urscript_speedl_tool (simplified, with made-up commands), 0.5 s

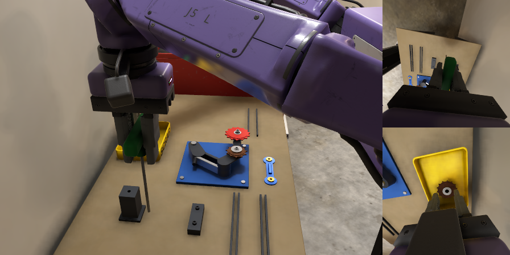R -132 456 783, 0 100 0, -99 0 14, 38. L -78 275 398, 0 100 0, -99 0 15, 21. Base. Camera 506, -2 51 86, 100 3 0

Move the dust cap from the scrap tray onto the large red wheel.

right: speedl(in_tool([0.001, 0.002, 0.041, 0.00, 0.00, 0.02]), a=5)
right: rq_move(153)
left: speedl(in_tool([0.000, 0.000, 0.000, 0.00, 0.00, 0.00]), a=5)
left: rq_move(255)
set_base([0.000, 0.000, 0.000])
